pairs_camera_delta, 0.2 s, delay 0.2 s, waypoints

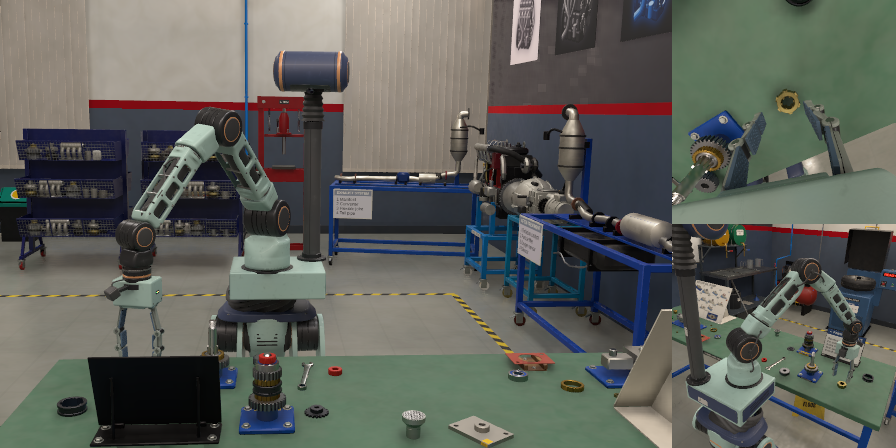R -452 301 1608, -1 99 17, -98 -4 17, 69. Base. Camera 628, 2 -99 -16

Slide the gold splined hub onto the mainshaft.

position x=+0 y=+14 z=+2 rotation rx=-0.3 ry=-0.2 rz=+0.1 | base forward=+1 left=+0 turn_left=+0.0
